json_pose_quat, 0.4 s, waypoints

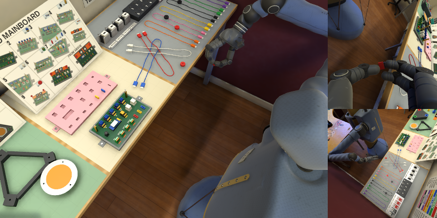R 465 -427 759, 21 66 -72, 70 41 59, 7, tips 0 -17 159, 15 16 160, -15 9 159. Base. Camera 233 352 1618, 27 -44 -85, -83 -56 3
{"arm": {"position": [0.465, -0.427, 0.759], "rotation": [0.050, -0.393, -0.839, -0.373], "gripper": 0.007, "thumb": [0.000, -0.017, 0.159], "index": [0.015, 0.016, 0.160], "middle": [-0.015, 0.009, 0.159]}, "base": [0.000, 0.000, 0.000]}

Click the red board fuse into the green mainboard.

{"arm": {"position": [0.554, -0.316, 0.826], "rotation": [0.064, -0.341, -0.892, -0.290], "gripper": 0.000, "thumb": [0.000, -0.014, 0.157], "index": [0.015, 0.012, 0.158], "middle": [-0.015, 0.008, 0.158]}}
